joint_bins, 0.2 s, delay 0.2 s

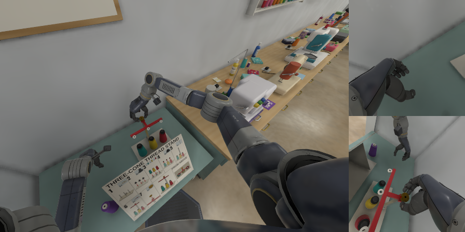R joints -4 75 -75 40 103 -74 -70, 539 108 296, 0 0 -100, -28 96 -1, 27, tips 15 25 124, 24 68 126, 7 67 126, -10 40 66, -21 39 59. L joints -46 -24 55 117 0 -70 35, 369 351 187, 0 0 -100, -82 -57 0, 50, tips 15 -15 124, 21 -79 126, 4 -79 125, -12 -80 122, -27 -82 109. Torso joints 717. Base. Camera 108 -11 822, 61 -10 -78, -16 -99 0

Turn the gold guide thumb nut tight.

135 126 126 141 122 139 148 20 129 126 128 128 125 128 128 130 127 128 128 128 128 128 128 128 128 128 128 128 128 128 133 128 128 128 128 128 128 128 128 128 128 128 128 128 128 128 128 128 128 128
